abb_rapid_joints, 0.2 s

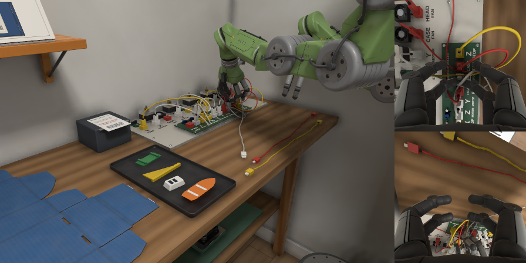R joints 3 -34 64 95 83 -165 -33, 404 -184 89, 12 12 -99, -34 94 7, 27, tips 19 -21 130, 18 22 131, -18 21 131, -18 -21 130. L joints -23 19 56 24 49 -103 54, 594 -102 63, 8 -35 -93, -100 1 -10, 47, tips 19 31 145, 18 -32 143, -18 -11 141, -18 7 139. Torso joints 652. Base. Camera -28 831 416, 60 -69 -41, -75 -66 1
T_ROB_R: MoveAbsJ [3.0,-33.8,63.6,95.5,83.4,-165.1,-33.0], vmax, fine, tool0;
T_ROB_R: g_MoveTo 26.9;
T_ROB_R: Set_thumb [18.8,-21.4,130.4];
T_ROB_R: Set_index [18.4,21.5,131.0];
T_ROB_R: Set_middle [-18.4,20.9,130.8];
T_ROB_R: Set_ring [-18.4,-21.2,130.5];
T_ROB_L: MoveAbsJ [-23.1,19.3,55.6,23.5,49.2,-103.0,54.0], vmax, fine, tool0;
T_ROB_L: g_MoveTo 47.2;
T_ROB_L: Set_thumb [18.8,31.0,145.2];
T_ROB_L: Set_index [18.4,-32.1,143.4];
T_ROB_L: Set_middle [-18.4,-10.9,140.8];
T_ROB_L: Set_ring [-18.4,6.9,139.4];
Set_torso [652.1];
Set_base [0.0,0.0,0.0];

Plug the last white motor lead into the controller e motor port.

T_ROB_R: MoveAbsJ [3.0,-33.8,63.5,95.6,83.4,-165.0,-33.0], vmax, fine, tool0;
T_ROB_R: g_MoveTo 27.1;
T_ROB_R: Set_index [18.4,22.0,130.9];
T_ROB_R: Set_middle [-18.4,21.4,130.8];
T_ROB_R: Set_ring [-18.4,-21.6,130.5];
T_ROB_L: MoveAbsJ [-23.2,19.1,56.2,23.5,49.4,-103.6,54.5], vmax, fine, tool0;
T_ROB_L: g_MoveTo 72.3;
T_ROB_L: Set_thumb [18.8,46.0,146.2];
T_ROB_L: Set_index [18.4,-46.1,146.4];
T_ROB_L: Set_middle [-18.4,-61.9,138.8];
T_ROB_L: Set_ring [-18.4,63.9,138.4];
Set_base [0.0,0.1,0.0];
